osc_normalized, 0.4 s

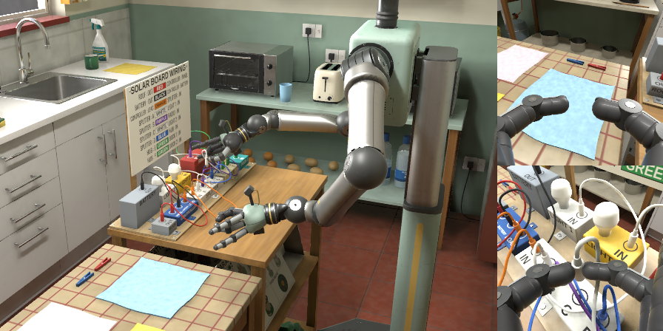R 663 -48 135, 62 65 -43, 72 -69 -1, 6, tips 0 -14 129, 23 84 143, 0 10 131, -23 84 143. L 426 458 158, 94 26 -21, 26 -96 -1, 20, tips 0 20 129, 23 -100 131, 0 -18 131, -23 -102 129. Base. Camera -149 1865 947, 30 -88 -37, -95 -32 1

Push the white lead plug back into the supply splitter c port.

[-0.038, 0.017, -0.154, -0.018, 0.009, 0.028, 1.00, 0.000, 0.000, 0.000, 0.000, 0.000, 0.000, 0.000, -0.006, -0.006, 0.000, 0.000, 0.000, 0.000, 0.000, 0.000, 0.000, 0.000, 0.000, 0.68, 0.000, 0.000, 0.000, 0.000, 0.000, 0.000, 0.000, 0.000, 0.000, 0.000, 0.000, 0.000, 0.000, 0.000, 0.000]
